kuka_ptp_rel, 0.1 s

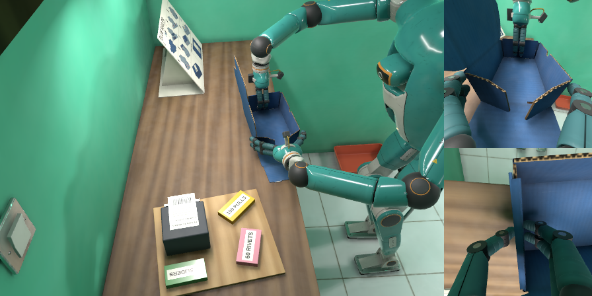R joints 86 41 -64 75 80 -89 -46, 564 -121 35, -1 2 -100, -12 99 2, 11, tips 0 -12 145, 12 16 146, -12 17 146. L joints 48 51 -39 82 137 -51 3, 531 98 53, 15 -96 -23, -99 -16 2, 126, tips 0 89 137, 12 -87 139, -12 -87 139. Torso joints 451. Base. Camera 694 1060 907, 2 -73 -68, -100 3 -6

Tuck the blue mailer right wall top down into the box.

R: GRIP(7.4)
L: SET_thumb({thumb_x 0.0, thumb_y -1.7, thumb_z 0.0})
